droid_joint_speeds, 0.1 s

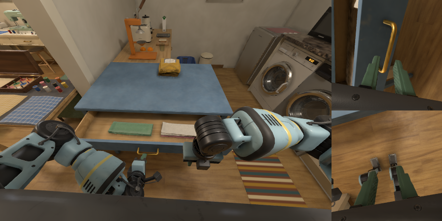R joints 97 33 -86 132 75 -96 99, 327 -100 885, 0 -1 -100, -1 -100 1, 34. L joints 89 25 -130 125 -6 -98 35, 376 122 748, 79 0 -61, -61 0 -79, 25. Torso joints 426. Base. Head 3 48. Camera 182 4 1333, 67 3 -74, 5 -100 0

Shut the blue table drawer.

[0.02, 0.00, 0.01, 0.01, 0.02, -0.01, 0.01, 0.69, -0.09, 0.09, 0.13, -0.13, -0.07, 0.15, -0.13, 0.77, -0.005, 0.000, 0.000, 0.00, 0.00, 0.00]
